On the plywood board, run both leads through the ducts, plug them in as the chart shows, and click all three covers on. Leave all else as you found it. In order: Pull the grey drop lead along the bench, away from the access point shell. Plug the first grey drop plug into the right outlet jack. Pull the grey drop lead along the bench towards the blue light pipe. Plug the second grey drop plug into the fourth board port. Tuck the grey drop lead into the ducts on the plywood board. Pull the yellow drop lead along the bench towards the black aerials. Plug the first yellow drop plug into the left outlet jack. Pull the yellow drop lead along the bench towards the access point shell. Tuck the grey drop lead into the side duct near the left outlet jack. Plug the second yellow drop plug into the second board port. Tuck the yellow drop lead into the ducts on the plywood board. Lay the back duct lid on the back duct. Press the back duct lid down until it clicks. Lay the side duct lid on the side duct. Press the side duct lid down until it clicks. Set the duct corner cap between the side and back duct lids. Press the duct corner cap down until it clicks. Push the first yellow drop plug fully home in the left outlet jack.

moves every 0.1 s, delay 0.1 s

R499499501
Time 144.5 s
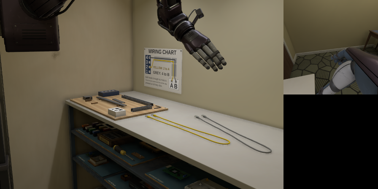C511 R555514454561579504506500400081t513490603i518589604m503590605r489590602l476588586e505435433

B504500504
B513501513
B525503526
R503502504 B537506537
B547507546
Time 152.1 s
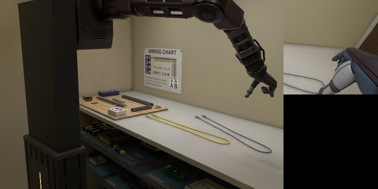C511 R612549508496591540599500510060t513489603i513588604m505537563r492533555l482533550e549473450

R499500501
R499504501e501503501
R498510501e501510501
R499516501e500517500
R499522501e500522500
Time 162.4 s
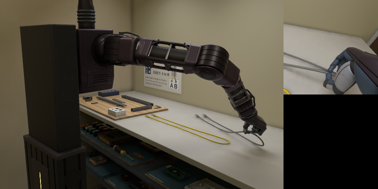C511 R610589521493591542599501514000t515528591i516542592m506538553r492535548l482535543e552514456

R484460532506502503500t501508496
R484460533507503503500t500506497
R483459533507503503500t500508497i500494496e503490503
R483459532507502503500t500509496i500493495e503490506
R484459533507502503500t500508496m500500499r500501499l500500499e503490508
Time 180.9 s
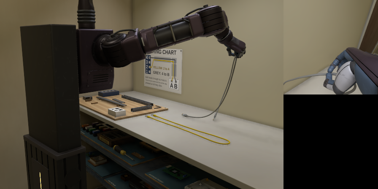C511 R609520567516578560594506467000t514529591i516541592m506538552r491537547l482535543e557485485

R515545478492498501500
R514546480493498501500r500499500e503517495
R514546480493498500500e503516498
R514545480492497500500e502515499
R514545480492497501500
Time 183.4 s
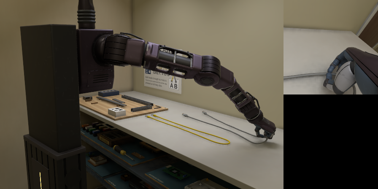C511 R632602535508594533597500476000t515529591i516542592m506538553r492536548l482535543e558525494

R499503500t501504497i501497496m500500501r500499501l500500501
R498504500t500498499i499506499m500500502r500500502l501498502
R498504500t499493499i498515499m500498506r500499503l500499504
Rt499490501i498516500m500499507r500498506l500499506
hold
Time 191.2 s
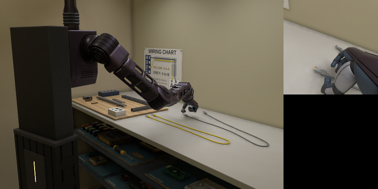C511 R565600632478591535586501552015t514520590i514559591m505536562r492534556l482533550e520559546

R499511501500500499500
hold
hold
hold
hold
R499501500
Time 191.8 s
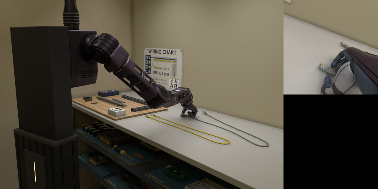C511 R565606634479592534585500552015t514520590i514559591m505536562r492534556l482533550e518559549

R499502500
R499502500
R499499500
hold
R499499500
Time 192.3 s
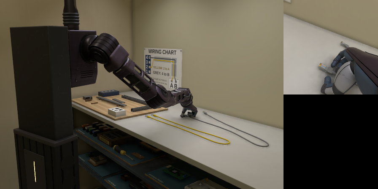C511 R565606634479592534585500552015t514520590i514559591m505536562r492534556l482533550e518559550

hold
hold
hold
Rt500505500i500495500
hold
hold
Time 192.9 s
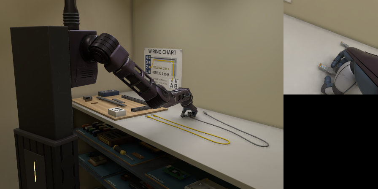C511 R565606634479592534585500552014t514520590i514558591m505536562r492534556l482533550e518559550

Ri500495500
Rt500501500
Rt500502500i500495500
Rt500503500i500495500
Rt500503500i500495500
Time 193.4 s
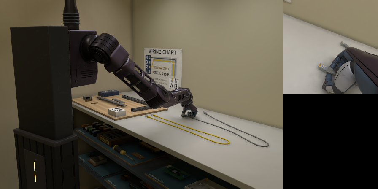C511 R565606634479592534585500552006t514525590i515551592m505536562r492534556l482533550e518559550

Rt500499500i500499500
R499500500t501501499i501498498m500501499r500500499
Rt501504498i501495497m500500498r500500497l500500498
R498500500m500500497l501500498
R498500500t500505498
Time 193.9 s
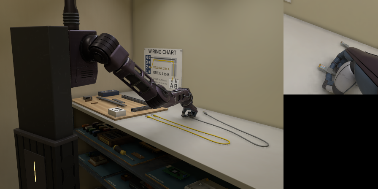C511 R565606634479592534585500552004t515526590i516549591m505536561r492534554l482533549e518559550

Ri501495498m500500497r500500498l501500498
R499501500r500500498
Rm500500497r500500498l500500498
hold
Rm501500497r500500498l500500498
hold
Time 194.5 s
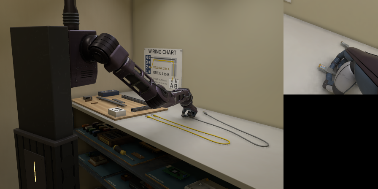C511 R565606634479592534585500552003t515527590i516548591m505536557r492534551l482533546e518559550

hold
R498496499505500503500m500501498r500501498l500501498
R498493499510500507500
R498492499513500508500
R499493499514500508500
R499495499514500508500t500503499i500497499r499501500
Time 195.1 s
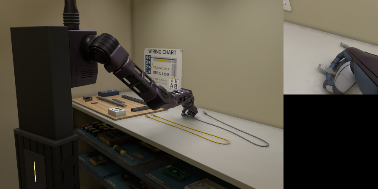C511 R564605634473586543585501552004t514527590i516548591m506537553r492534548l482534543e518561547

R499496499513500508500t501502499i500498499m500500502r499501501l500500501
R499496499514500508500m500500503r500501502l500500502
R499497500514500509500r500500502
R498497500514500509500i501497499m500500502
R499496500513500507500
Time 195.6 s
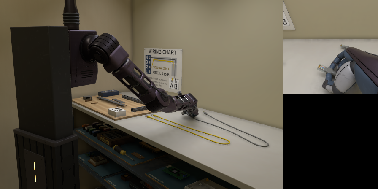C511 R564602634462568562585500552004t515526590i515549592m506537555r492535549l482534545e517562545

R498497500508500504500
R498498500504500502500
hold
R499500500500500500500
hold
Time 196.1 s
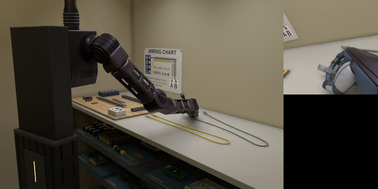C511 R564600635456554572585500552004t515526590i516549592m506537556r492535550l482535545e516563546

hold
Rt500504499i500495498m500500501r500500501l500499501
Rt500509497i501491495
Rt501514494i502487492m500500499r500500499l501500500
Rt502515493i503486491m500500498l500501498
Rr500500498
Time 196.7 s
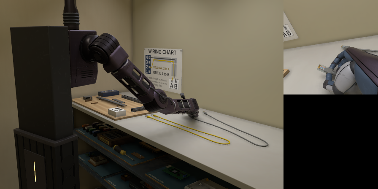C511 R564601635456554572585500552003t514527590i515548592m506537557r492535551l482534546e516563546

Rm500500498r500501498
Rm500500498l500500499
Rt502515492
R497497500500500499500
R491490499500498492500
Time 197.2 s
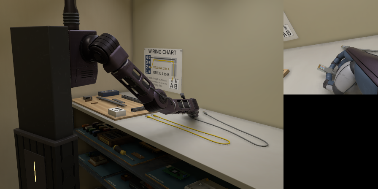C511 R564601635456554572585500552003t515527590i516547591m506537554r492536548l482535543e516563546

R483481498500497485500
R478476497500497482500
R477475497501496481500t502516491i503485490m500501499r500500499
R477475498501496481500t503519489i504482488
R478476498501496482500i504483488l500501499
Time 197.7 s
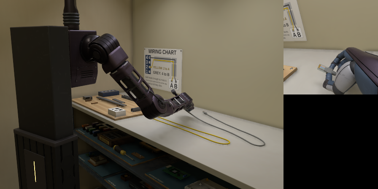C511 R556592633468564570580479556003t515527590i516547591m506537553r492536548l482535543e514568535

R478476498501496481500t502516492i503485491
R478476498501496481500t502515492i503487492
R477476498501496481500
R478476498501496481500
R478477498501496482500t501517491i503485490
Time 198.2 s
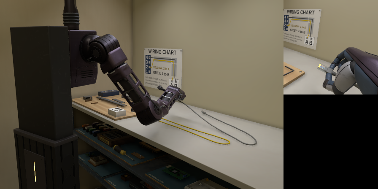C511 R547581632485571569566455560003t515527590i515547591m506538552r492536547l481536542e509572528

R478477498500496482500t501515492i503486492
R478477498500496481500
R478478498501495481500
R478477498501495481500
R479478498500496481500
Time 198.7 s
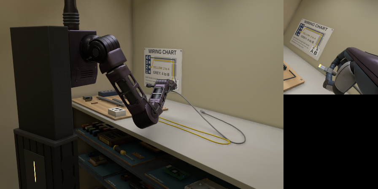C511 R536569631505572569543436564003t514527590i515547592m506538552r492536547l481536542e505574525

R478480499500497481500
R478482500500497481500
R478485501499497481500
R479489503497497482500
R479493505497498482500
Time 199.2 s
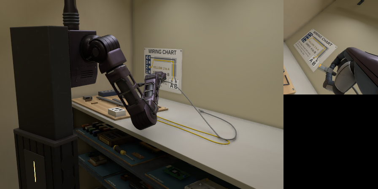C511 R525557630527566570511426566003t514527590i515547592m506538552r492536547l481536542e504575525

R479496507496498481500
R479499507495499481500
R479501508495499482500
R479502508495499482500
R479501508495499481500
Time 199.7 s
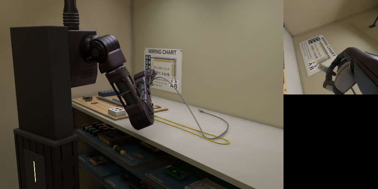C511 R516555633545560566487431571003t514527590i515547592m506538552r492536547l481536542e501576529

R479501509495500481500
R479502509495500482500
R479503508495500482500
R480502508495499481500
R480503508495499481500
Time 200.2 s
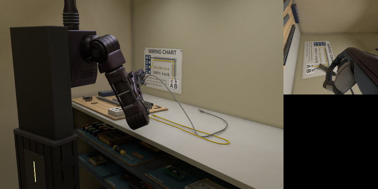C511 R505556637564545562464447577003t514527590i515547592m506538552r492536547l481536542e497578534

R479505507494499482500
R477509505493499482500
R476513502492499482500
R475520498492498484500
R474525495491497485500
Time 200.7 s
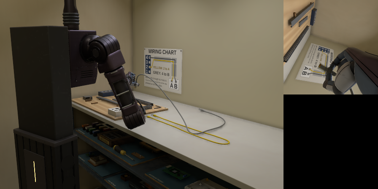C511 R496559640575530559450469580003t514527590i515547592m506538552r492536547l481536542e493579538

R474528494490497486500
R474529493489498487500i503486491
R475529492490498488500
R475530492490498488500
R475530492490497488500
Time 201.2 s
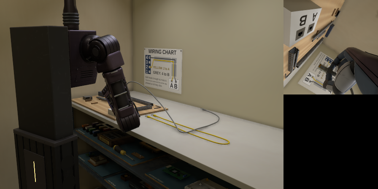C511 R483572637579519558442497581003t514527590i515547592m506538552r492536547l481536542e487581535

R476528492490497489500
R485517495494499493500
R494506499
hold
hold
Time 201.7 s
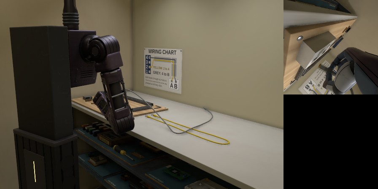C511 R472584634580513558441519578003t514527590i516547592m506538552r492536547l481536542e481583533

R500500500
hold
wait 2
R499502502503500496500
R498504503507500492500
R497506503508500490500
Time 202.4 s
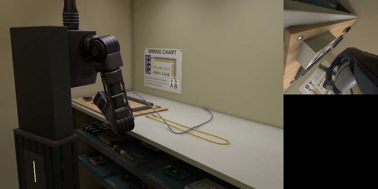C511 R473584634581511558441519578003t514527590i516547592m506538552r492536547l481536542e481583532

R497506502508500490500
hold
R499501501
R499500501500500499500
hold
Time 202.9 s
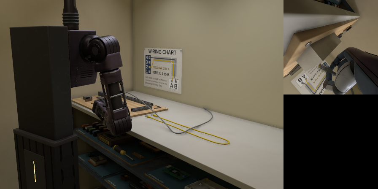C511 R472586635581495558443518580003t514527590i516547592m506538552r492536547l481536542e479583531

hold
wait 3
R501501501
hold
hold
hold
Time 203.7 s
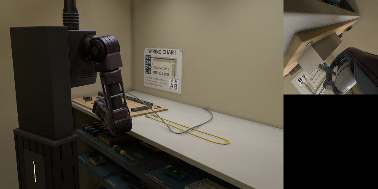C511 R472586635581495558443518580003t514527590i516547592m506538552r492536547l481536542e479583531

hold
R498502500499498500500
R498503500498497500500
R499502500498498500500
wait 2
R499501500
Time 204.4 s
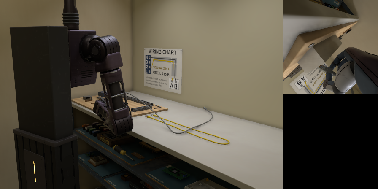C511 R472587635579496561441520578003t514527590i516547592m506538552r492536547l481536542e480583531

R499503500
hold
hold
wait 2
R500501501
hold
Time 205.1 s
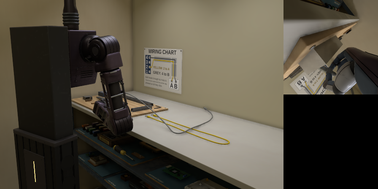C511 R471588635579496561441520578003t514527590i516547592m506538552r492536547l481536542e480583531

hold
hold
R497501501
R495501501
R494501501
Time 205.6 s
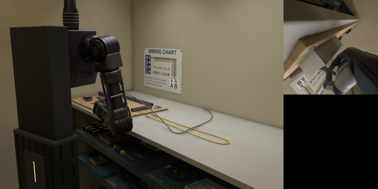C511 R471588635579496561441520578003t514527590i516547592m506538552r492536547l481536542e480583531

R495500501
R497500500504500503500
R499500499509500507500
R501500498511499509500t504517491i503485490
R502500498511499510500t505520488i504483487
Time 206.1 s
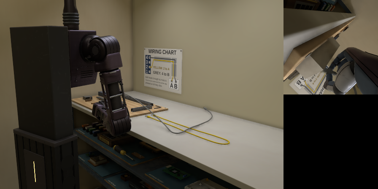C511 R470588634580496560440509580003t513527591i516547592m506538552r492536547l481536542e478584530

R502500498508498510500t505523486i505481485
R502500498505497510500t505525483i505479482
R502500499500494509500t506527481i506477480e514497496
R502499501496493507500t505524484i505480484r500501499
R501499502494497505500t505519488i504483488m500500499l500500499
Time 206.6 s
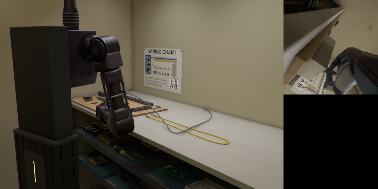C511 R471588633575505565435492576002t513528591i515547591m506538552r492536547l481536542e481583527

R500500502494503504500t504515492i503487492
R499500503496509504500
R499500502497513503500t504518489i504484489l500500501
R499500502498514502500t504521487i504482487m500500501r499500501
R499500502499511502500t504524484i505480484
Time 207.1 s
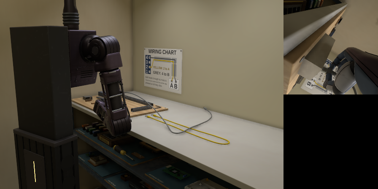C511 R472588634580515557443493582003t514527591i515547592m506538552r492537546l481536542e478584529

R500500501499502502500t505526482i506478482
R500500500498493502500t505528479i506477480
R501500500498488502500t506529477i507476478
R500500500499487502500t505526481i506478482r500500499
R499500501500489503500t504522486i504481486m500500498l500500499
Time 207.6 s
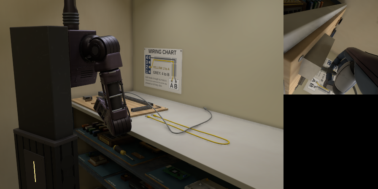C511 R472588634580519557443494582002t514528590i515547591m506538552r491537547l481536543e478583530

R499501501501493504500t503517490i503484489r500501498
R500501502501501505500t504519488i504482487m500500499r500500499
R501501503500508505500t504522486i504480484m500500501l501500500
R500501503499511504500t505524483i505478481r500500501
R500501503499510502500t506527480i506476478r500500501l501500501
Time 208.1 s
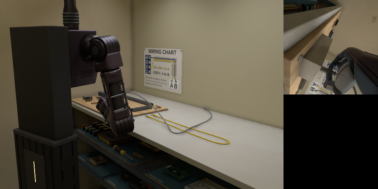C511 R473589634576525560441489580003t514528591i516547592m506538551r491537546l481536542e481583529

R500501502499502501500t506529477i506475476
R500502501499496500500i506475477
R500502501499495499500
R500503502
hold
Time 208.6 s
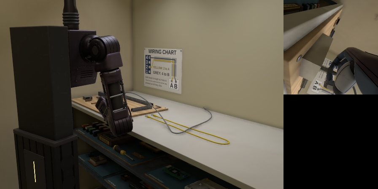C511 R473589634576527559441490580002t513528590i516548592m506538552r491537547l482536542e480583530

R499504502
R499503502499500499500
hold
hold
hold
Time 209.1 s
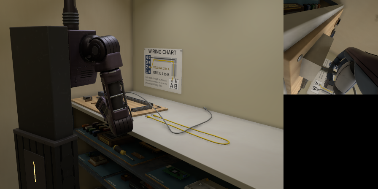C511 R473589635577526559441491580002t513529590i516548592m506538552r491537547l482536542e480583530

R499503502497503498500
R500504503495505497500
R501504502499502502500
R502504500505497507500e509499493
R502503499505496506500
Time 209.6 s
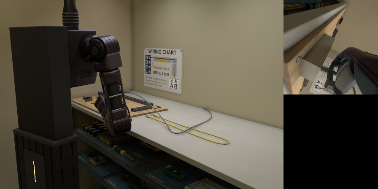C511 R473589635578528556444492582002t512529590i516548591m506538552r491537547l482536542e479583531

hold
hold
hold
Rt508526480i507474477
hold
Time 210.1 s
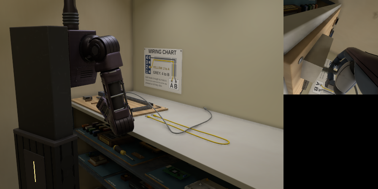C511 R473590635575529559442487580001t512530589i516548592m506538552r491537547l482536542e481583530

hold
hold
hold
R499504501497500497500
R498506501495501495500
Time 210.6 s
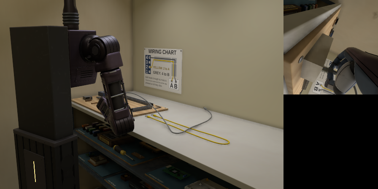C511 R474590635575529559441487580001t513530589i515548591m506538552r491537547l482536542e481583529

R498506501496501496500
R499505501
hold
hold
R501506500
R502507499
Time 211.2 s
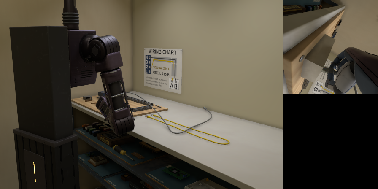C511 R473590635576528558441493581001t512530589i515548591m506538552r491537547l482536542e481583531

hold
hold
hold
R502506499
hold
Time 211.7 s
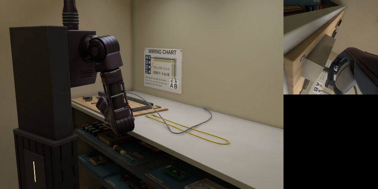C511 R473590635576528558441493580001t512530589i515548591m506538552r491537547l482536542e482583531

R502505499
hold
hold
hold
hold
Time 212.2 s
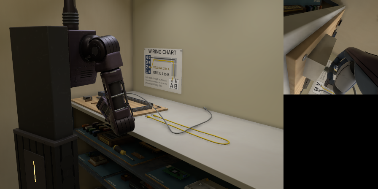C511 R474590635576528558441493580001t513530589i515549591m506538552r491537547l482536542e482583530

R500506499
hold
hold
Rt509525481
hold
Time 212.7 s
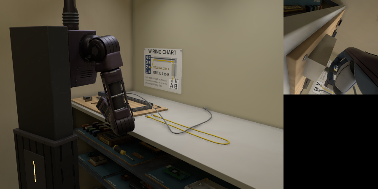C511 R474591635576528558441493580001t513530589i515549591m506538552r491537547l482536542e482583530

R501506499
hold
hold
R500506499
hold
hold
